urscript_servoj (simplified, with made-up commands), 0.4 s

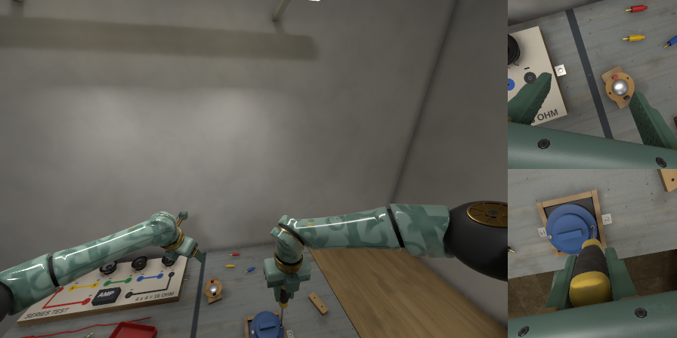R joints 105 5 -120 84 -97 73 -148, 463 -1 200, 3 1 -100, 37 -93 0, 29. L joints 58 57 -63 95 80 -77 -130, 551 341 180, 43 -5 -90, -16 -99 -2, 88. Torso joints 411. Base. Camera 134 18 688, 92 18 -35, 20 -98 0
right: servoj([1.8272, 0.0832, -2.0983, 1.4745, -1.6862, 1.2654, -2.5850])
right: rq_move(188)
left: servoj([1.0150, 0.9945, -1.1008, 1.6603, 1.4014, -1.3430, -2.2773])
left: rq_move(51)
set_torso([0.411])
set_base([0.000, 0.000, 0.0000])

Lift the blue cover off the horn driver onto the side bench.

right: servoj([1.8248, 0.0857, -2.0859, 1.4807, -1.7038, 1.2812, -2.1538])
right: rq_move(255)
set_base([0.000, 0.000, 0.0004])
